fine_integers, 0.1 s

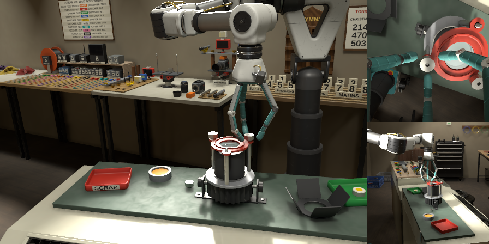R 528 -273 1036, -1 0 -100, -28 -96 0, 39, tips 0 -26 200, 23 13 199, -23 13 200. Base. Camera 1385 -335 1364, -94 -12 -32, -11 99 -5
52786,-27309,103551,-31090,4459,81,3948,0,-2578,19963,2291,1320,19922,-2269,1310,19956,0,0,0

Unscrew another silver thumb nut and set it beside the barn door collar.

52799,-27180,103626,-31091,4448,81,1741,0,-1378,19963,1291,720,19922,-1169,710,19956,-7,-2,1
